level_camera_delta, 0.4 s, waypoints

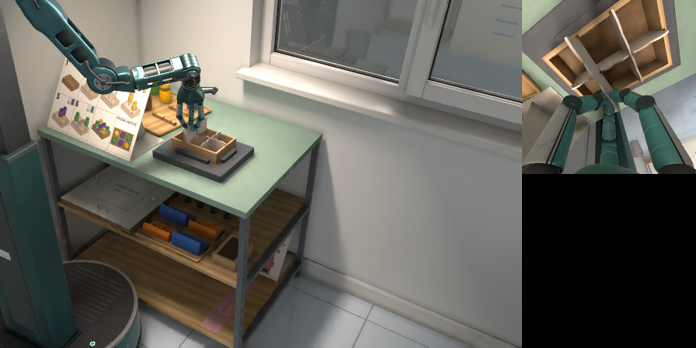R -191 866 1552, -1 99 -13, 1 -13 -99, 0, tips 0 -7 151, 9 5 153, -6 3 151. Base. Camera 1795, 4 56 83, 100 -6 0

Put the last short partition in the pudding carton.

R502504502500500500503t500512493i480489487m517490487 B500500500
